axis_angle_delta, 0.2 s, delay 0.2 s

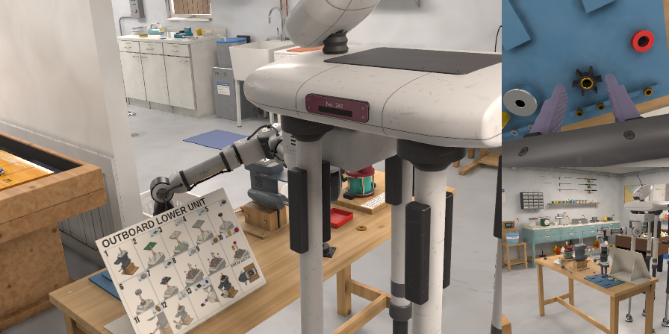R 753 111 41, 0 1 -100, -11 -99 -1, 47. Base. Camera -610 892 858, 73 -60 -33, -65 -75 -7

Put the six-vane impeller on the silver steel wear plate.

position: 0.0 -0.2 -1.8
base: 0.0 0.0 0.0
